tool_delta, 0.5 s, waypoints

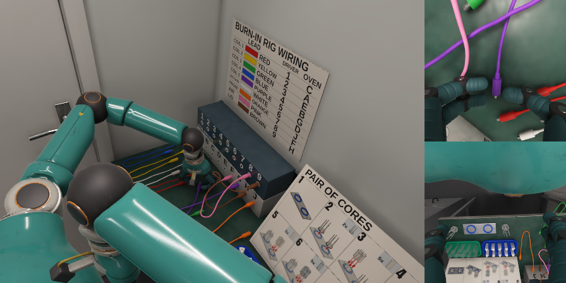R -108 514 231, 0 100 0, -52 0 85, 126, tips 0 -75 146, 12 74 147, -12 74 147. L 3 819 730, 12 99 12, -98 10 17, 18, tips 0 18 130, 12 -17 131, -12 -17 131. Base. Camera 840, 4 64 76, 100 -6 0

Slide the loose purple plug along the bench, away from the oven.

R500500500500501500500 L503502523501500500499t500500500i500500500m500499499 B500500500
